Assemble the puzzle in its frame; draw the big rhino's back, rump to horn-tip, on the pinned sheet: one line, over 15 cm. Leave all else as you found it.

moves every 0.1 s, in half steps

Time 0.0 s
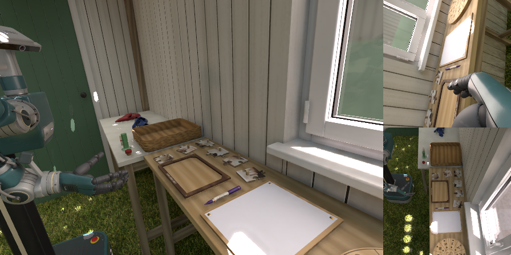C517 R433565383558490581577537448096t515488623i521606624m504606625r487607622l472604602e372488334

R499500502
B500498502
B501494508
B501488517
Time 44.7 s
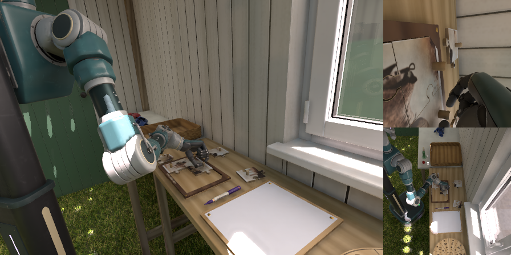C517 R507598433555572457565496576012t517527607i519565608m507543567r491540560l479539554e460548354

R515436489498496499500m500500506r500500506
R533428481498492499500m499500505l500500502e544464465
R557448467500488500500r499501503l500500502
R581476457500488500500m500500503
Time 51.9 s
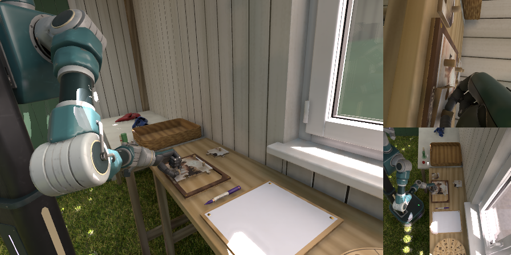C517 R481599419574565485525494597001t518534606i519556608m507545563r489543556l478542551e445535327

hold
hold
hold
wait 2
R497498500t500504498i501495497r500501499
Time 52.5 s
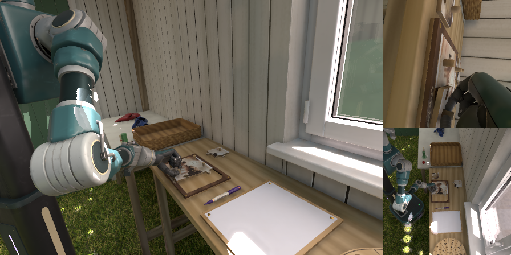C517 R481599419574565484525495597001t518534606i519556608m507545563r489543556l478542551e445535327

R497494500500498500500t500502499i501496498r500501500
R496490499500496500500m500500501r500500501l501499501
R498490499m500500502
R498494499500498500500r500499501
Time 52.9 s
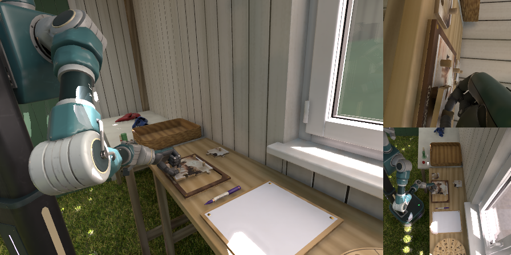C517 R481597419574565486523495597001t518534606i519556608m507545564r490543557l478541551e446533326

R500500500
R499504502
R499506502
R499508502
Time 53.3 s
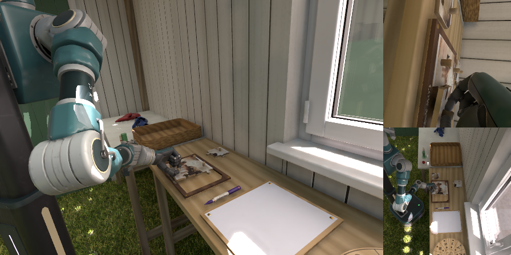C517 R481598419574565486523495597001t518534606i519556608m507545565r490542557l478541552e446533326

R499508502
R499508502
R497506500
hold
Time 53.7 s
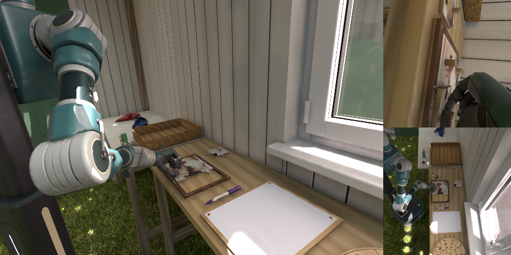C517 R481599419575565486523495597001t518534606i519556608m507545565r490542557l478541552e446534327

hold
R497486500
R497476500
R499478502
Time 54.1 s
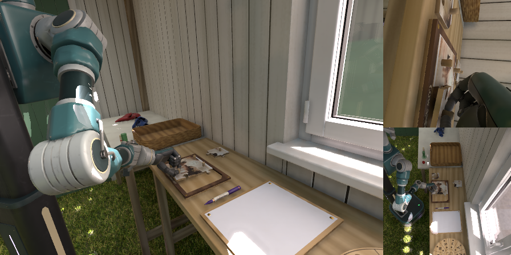C517 R481597419574565486523495597001t518534606i519556608m507545565r490542557l478541552e446533326

hold
hold
hold
R499500502495500497500
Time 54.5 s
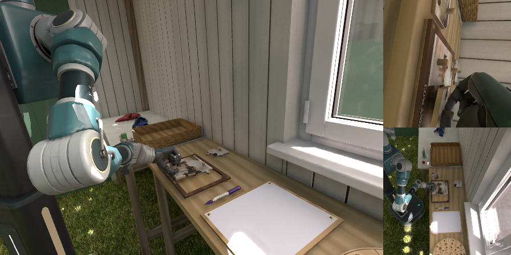C517 R481596419574565486523495597001t518534606i519556608m507545565r490542557l478541552e446533326

R498500503490500493500
R497502505489500492500
R499502504490502493500
R499502504
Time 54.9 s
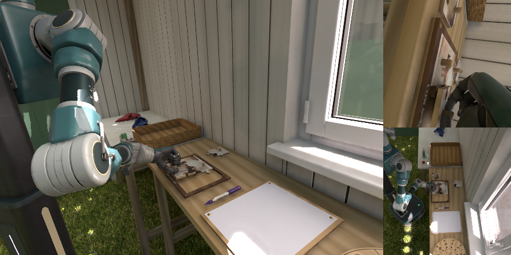C517 R481596419577560481523500597001t518534606i519556608m507545565r490542557l478541552e445535328

R499504502
hold
hold
hold
R497502500
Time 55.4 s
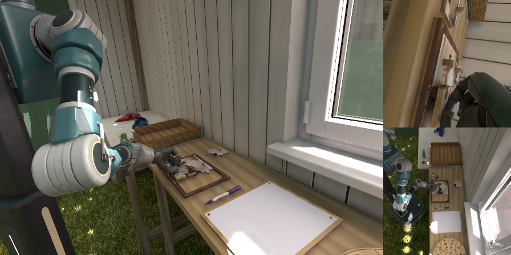C517 R481597419577560481523501597001t518534606i519556608m507545565r490542557l478541552e445536328

hold
R497504500
R497506500
R499506502
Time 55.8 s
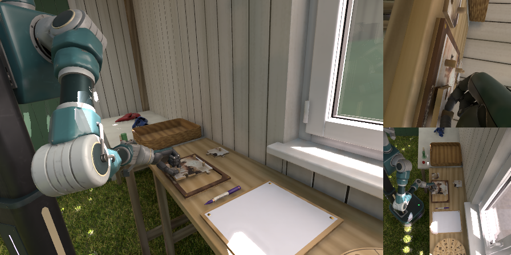C517 R481598419577560481523501597001t518534606i519556608m507545565r490542557l478541552e444536328

R499504502
R499504502
R499504502
R499506502
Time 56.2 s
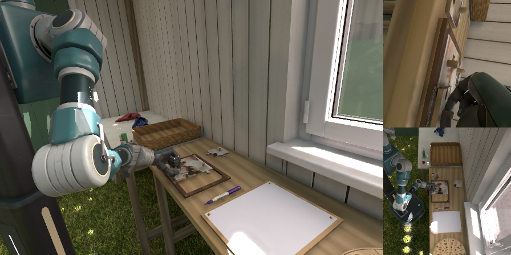C517 R481599419577560481523501597001t518534606i519556608m507545565r490542557l478541552e444536329

R500506500
R500508500500500497500
R499508502502500494500
R496508502505500493500
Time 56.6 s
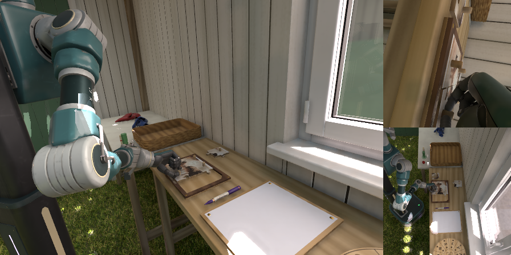C517 R481600419579559481523499597001t518534606i519556608m507545565r490542557l478541552e444537329

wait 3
Rt500502499i500497498l500500501
Rt500501500i500499500
R496500502t500499500i500501500l500500499
Rt500498500l500500499
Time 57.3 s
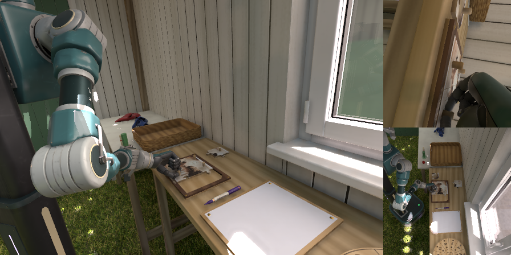C517 R481601419579558482523498597002t518534606i519557609m507545565r490542557l478541552e443537329

R499500502t500498500i500502500
R500496500t500497500i500503500
R500482500t500495500i499507499m500500501r500500501l501500501
R499462502500498500500t500494500i499508499m500499505r500500502
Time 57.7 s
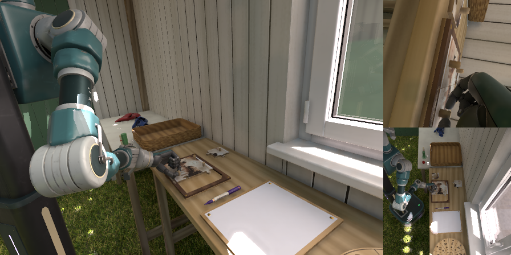C517 R481598419579558482523498597009t518529606i518562608m507545565r490542558l478541552e443537329

R496440512500494503500t500497500m500500506r500498506l501498505e522482486
R490430525501492506500m499500506l500499503e527486492
R482448553503490507500m499500505r500500504l500499503
R471474580501488508500r500500502l500500502
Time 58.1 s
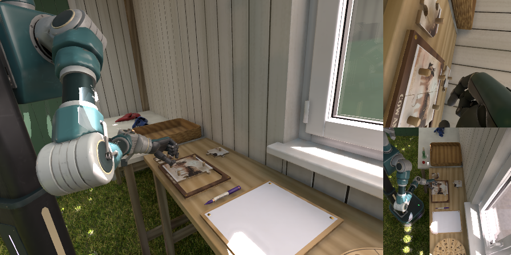C517 R479587427578561488517497598013t518527606i518566608m506544573r490541563l478540556e447535328

R465490595501486508500r500500502
R464496597501486508500r500500502l501500502
R465500595501488508500r500500502
R468498595503488509500l500500502
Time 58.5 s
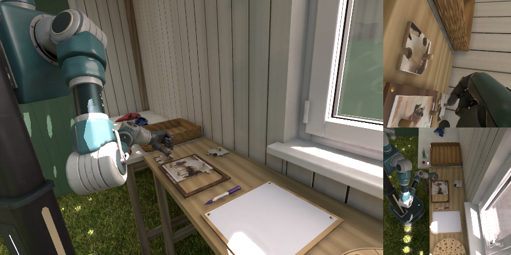C517 R472587447575566495509498600013t518527606i518567608m506544574r490541566l479539558e447545342

R465498595503486509500l500500502e509538577
R468502592501486508500
R472522578500488510500
R478540560500490510500
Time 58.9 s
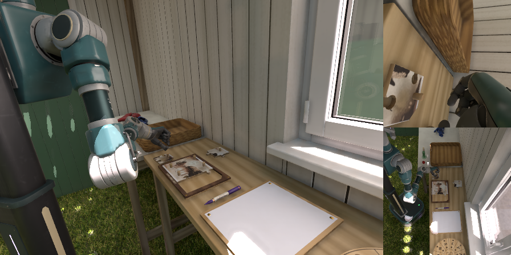C517 R466590464571571501501497600013t518527606i518567608m506544574r490541566l478539560e447553357

R485546531501492506500
R493538510
R498522499
R498508499
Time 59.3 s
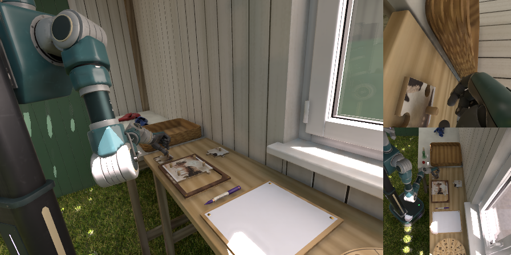C517 R465596467570572504498497600013t518527606i518567608m506544574r490541566l478539560e447554360

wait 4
R498498499
hold
hold
hold
R496514499
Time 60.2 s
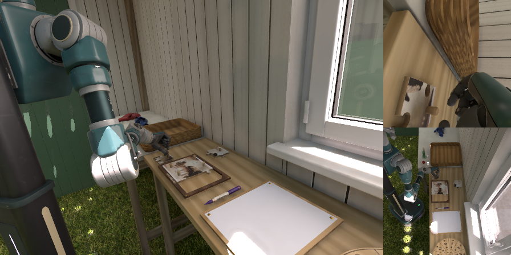C517 R465596467570572504498497600013t518527606i518567608m506544574r490541566l478539560e447554360

R494530498500498500500t500503500i500497500
R493534500t500505500i500495500
R496526499
Ri501495500
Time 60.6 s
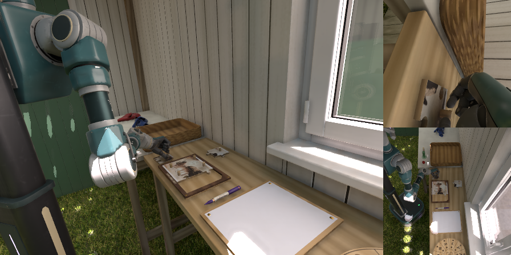C517 R464602467569572504497497600007t518531606i518563608m506544574r490541566l478539560e446554360

R498504499t500502500i501495500
Ri501495500
Rt500502500i500495500
Rt500503500i500495500
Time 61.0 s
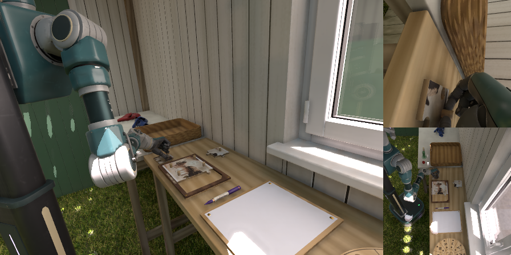C517 R464603467569572504497497600002t518533607i518557608m506544574r490541566l478539560e446554360

Rt500499500i500499500
Rt500502498i500497497r500500499l501500499
Rt500505497i501494496m500500497r500500497l501500497
R498496499t501508496i502493495
R498480499t501506497i501494497m500500497r500500497
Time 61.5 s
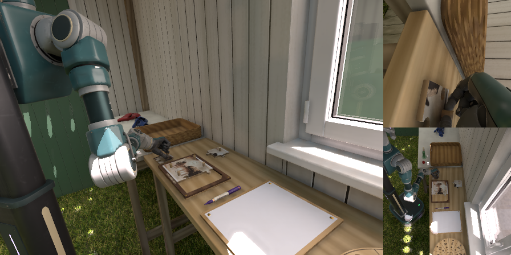C517 R464602467569572504497497600001t518534606i519556607m506544571r490541564l479539557e446554360

R498460499t501507497i501492497m500500497r500500497l501500498
R505438493500502500500m500500497l501500498
R514426483m500500497r500500497l500500498e528488485
R538442463502502501500m500500497r500500497l500500498
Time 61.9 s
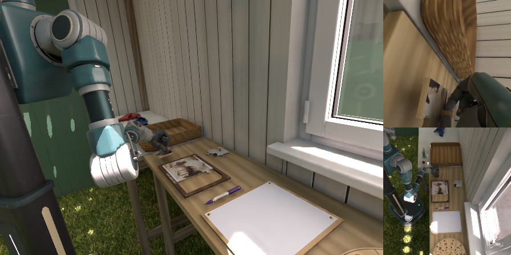C517 R465591465569572504498497600001t518534606i519556608m506544568r490540561l479539555e448553359

R559468444
R572488431499504502500i502493495m500500497r500501497l500501498
R574494429
R574498429
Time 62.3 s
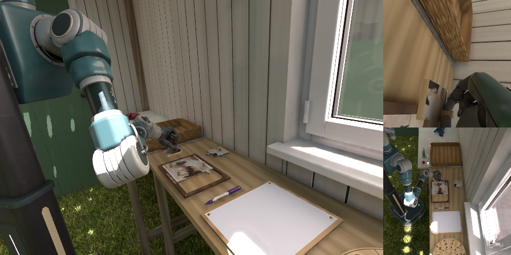C517 R479587453568573502500497600001t518534606i519556608m506544565r490541558l479540553e458544346

R574500429500502500500m500501498r500501499l500501498
R574500429500504500500
R574500429499504502500e537432443
R574500429r499501499e535428446
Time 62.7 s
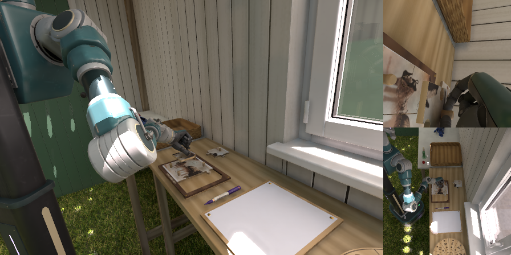C517 R495587438568573501502497600001t518534606i520556608m506545563r490542557l478541551e466531333

R575500431500502500500e527430451
R575500431500504500500
R572502431500504500500
R564516440
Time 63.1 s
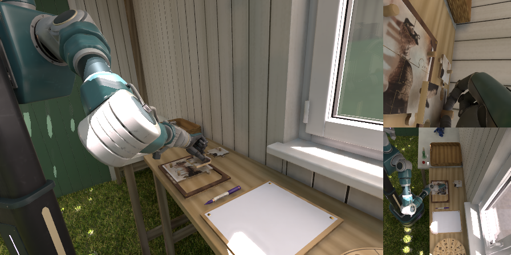C517 R510587423567574500504497600001t518534606i520556608m506545563r489543556l478541551e470518324

R550532452500502500500
R531540473
R511538491
R500528500
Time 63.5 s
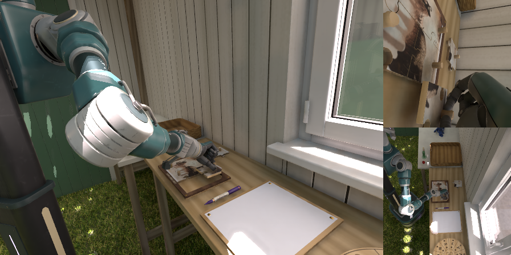C517 R517594416567574500504496600001t518534606i520556608m506545563r489543556l478541551e467519322

R497516500
R497508500
hold
hold
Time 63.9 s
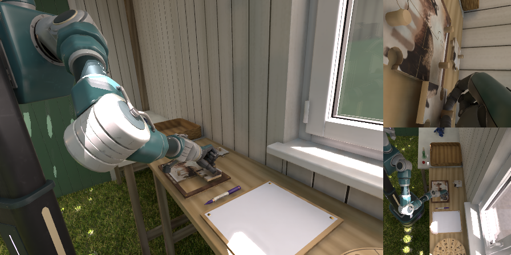C517 R517597416567574500504497600001t518534606i520556608m506545563r489543556l478541551e466520323

hold
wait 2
R499500502503504495500
R499502502509508491500
R497504500
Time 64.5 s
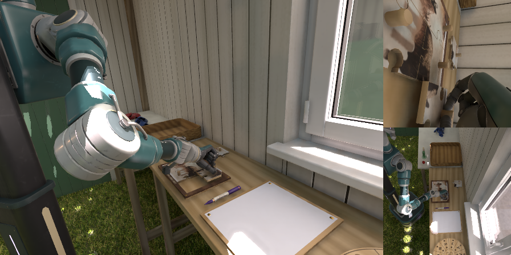C517 R517597416569572500508493599001t518534606i520556608m506545563r489543556l478541551e461524323

R497504500
R500504500
R500506500
R499506502
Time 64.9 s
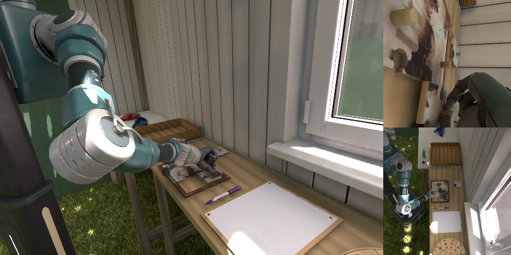C517 R517598416570572500508493599001t518534606i520556608m506545563r489543556l478541551e458526323

R498508503
R499510502
R497510500
R497508500
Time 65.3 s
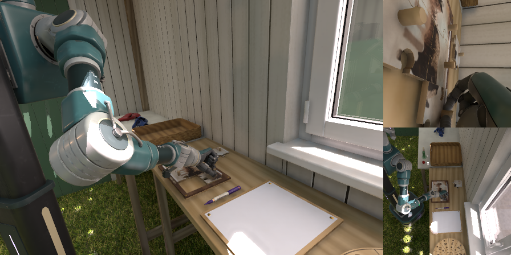C517 R517600416570572500508493599001t518534606i520556608m506545563r489543556l478541551e457527324

R499506502
hold
hold
Rt501506497i500494497
Rt501504498i499496498
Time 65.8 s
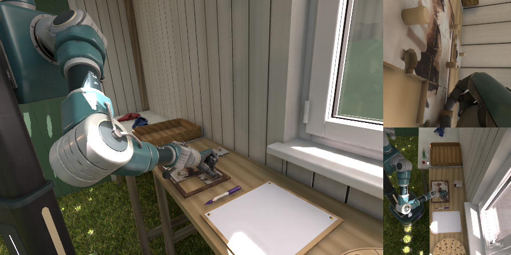C517 R517601416570572500508493599001t518534606i519556608m506545563r489543556l478541551e457528325

Rt501502499i500498499
Rt501501500i501499500
R497498500t500499500i501500500
Rt500498500i501501500
Ri500502499
Rt500497500i500503500
R499498502t499494501i499507500m500500502r500499501l500499501
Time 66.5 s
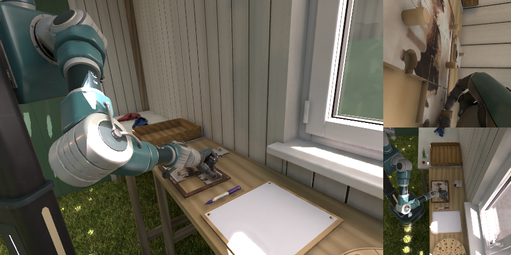C517 R517601416570572500508493599005t518532606i520558608m506545563r489543556l478541551e457528324

R499480502t499494500i498508500m500499506r501497503l501498503
R500460500498496499500t499497500m500498507r500498506l501498505
R500446503498486499500m500499507
R501444508498474499500t500501500m500500506r500500503e565428480
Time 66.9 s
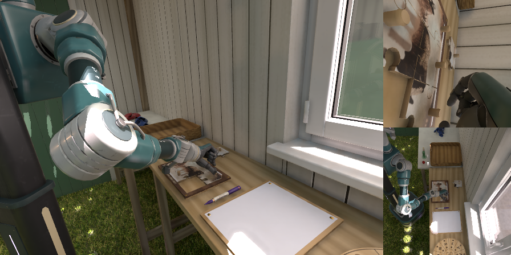C517 R517594417570571502504493600013t517527607i518566608m506543570r490540561l479539555e461522322

R503452527500464500500r500500502l500501503e578430496
R507466546500462500500r500500502l500500504e582444516
R510482558498462499500m500500501r500500502l500500503e579462533
R511494561498462499500r500500502e575472543
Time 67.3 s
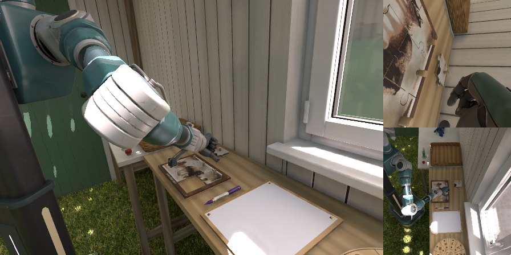C517 R519587425567571520478494597013t517527607i518566608m506544574r490540564l478539559e477510323

R511498564498462499500r500500502
R511500564498462499500
R511498564501462498500
R511500561500462500500
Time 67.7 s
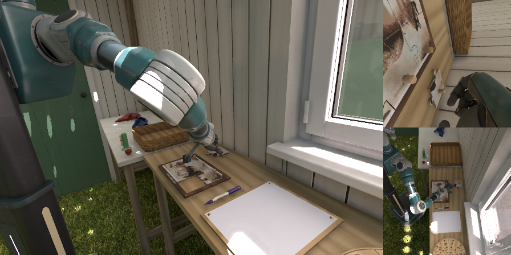C517 R522586438561571536453495588013t517527607i518566608m506543574r490540566l478539559e491506334

R511500561500462500500
R514498564498462499500
R514500564500462497500
R514498564501462498500
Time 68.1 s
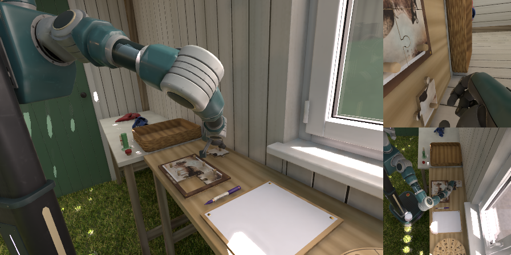C517 R525587452549571551432496573013t517527607i518566608m506543574r490540566l478539559e501504347

R513498562500462500500
R513496562500464500500
R513500562498464499500
R512506560500462497500
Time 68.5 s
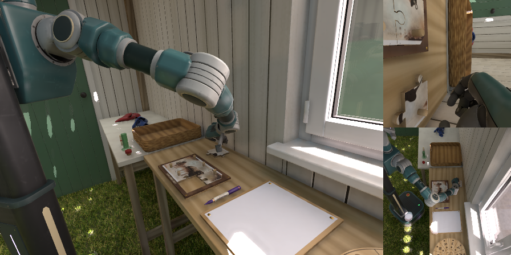C517 R527587465535571562415496553013t517527607i518566608m506543574r490540566l478539559e505507362

R513520551501464498500
R510534538501468498500
R501540523500478500500
R499534509
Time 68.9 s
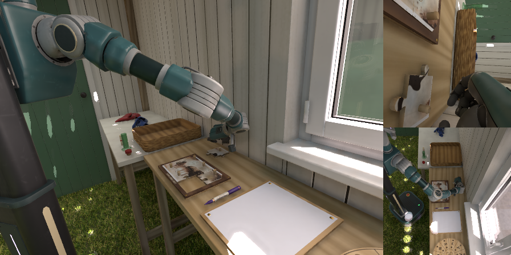C517 R529593474521570568406496533013t517527607i518566608m506543574r490540566l478539559e503517377

R496520499500496500500
R497506498
hold
hold
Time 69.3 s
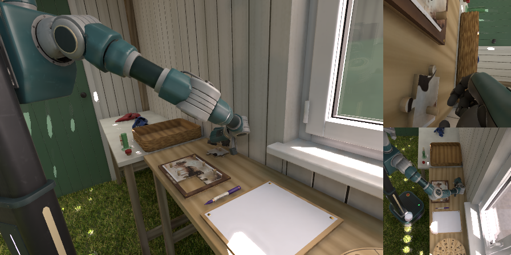C517 R529596474520570568405496531013t517527607i518566608m506543574r490540566l478539559e502520379

R497514498498502499500
R496528495t500503500i500497500
R496532495497502500500t500505500i500495500
R500522497i500495500
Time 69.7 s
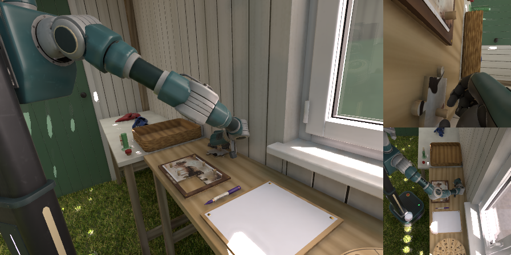C517 R529600473520571567405497532009t517529607i518564608m506543574r490540566l478539559e501522381

R497512498i500495500
Rt500502500i501495500
Ri501494500
Rt501502500i501494500
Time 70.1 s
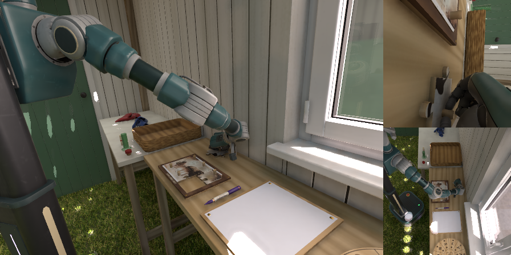C517 R529602473520571567405497532003t517533607i518558608m506543574r490540566l478539559e500523382

Rt500503500i500497500
Rt500501498i500498498
R498498499t501504497i501496496m500500498r500501498l501500498
Rt501506496i501494495m500500497r500500497
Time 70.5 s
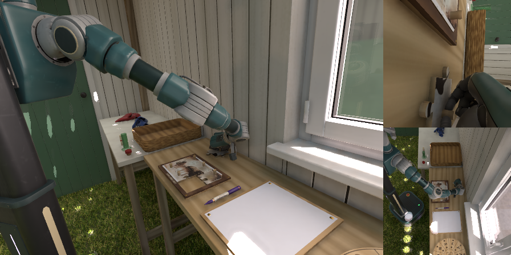C517 R529602473520572567405497532001t518534606i519556607m506543573r490540565l479539558e500523382

Rt501503498i501497498m500500497l501501497
Rt500502499i500497499m500500497r500500497
Rm500500497r500500497l500500498
R497496498m500500497l500500498
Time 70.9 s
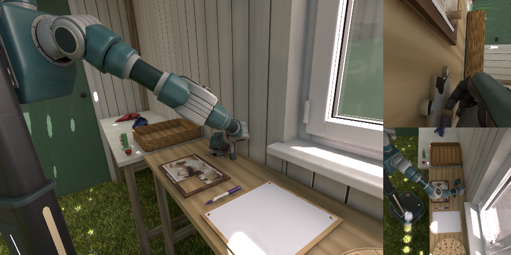C517 R529602473520571567405497532001t518534606i518557608m506544569r490540561l479540555e500523382

Rm500500497r500501497l500500498
hold
Ri501496498m500501498l500501498
hold
R498486499
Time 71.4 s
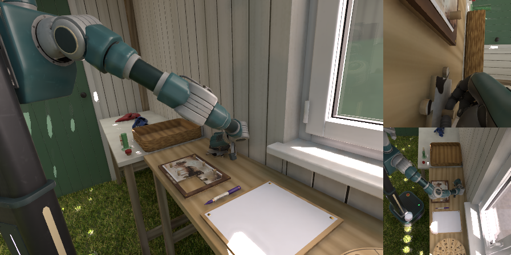C517 R529602473520571567405497532001t518534606i519557608m506544566r490541559l478541553e500523382

R498468499500502500500
R497450498500514500500
R492442494500532500500
R485444487500548500500
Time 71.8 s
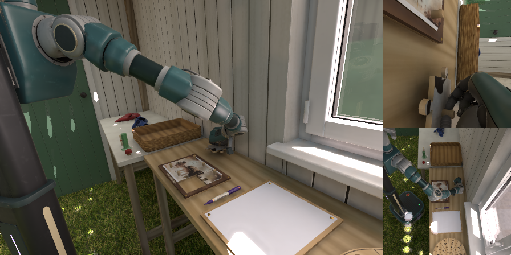C517 R529594473527572564409497542001t518534606i519557608m506545566r490541559l478541553e504516374

R477452474500556500500t500503499i501495498m500500499r500501499
R468466463502558501500t500502499
R466480454502558501500i500496498
R466494452500558500500i500496498
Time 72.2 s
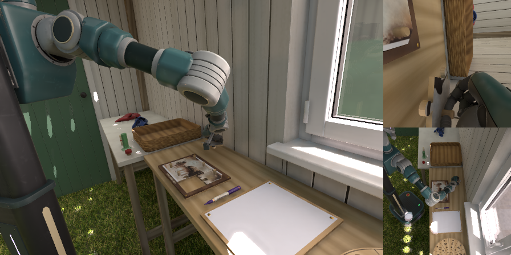C517 R524587466550572549433496574001t518534606i519556608m506545565r490542558l478541553e506505360

R467498450500558500500e492488465
R467498450500558500500e489500473
R468498451500558500500t500503498i501495497e484514477
R468500451498558499500t500504498i501494497m500500499r500501499l500501499e477532477
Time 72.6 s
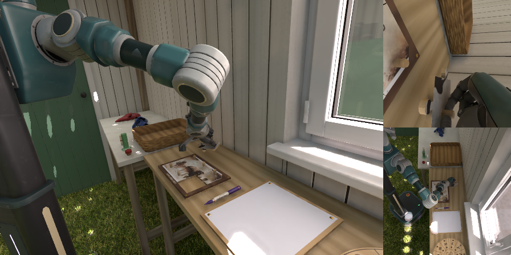C517 R519587455565572525467496594001t518534606i518556608m506544565r490542558l478541552e504504354

R468500451498558499500t500505498i501493496e470544479
R469498449500558500500m500501498r500501498e462556481
R469498449500558500500t500506497i501492495e454564482
R471500451498560499500l500500499e448572488
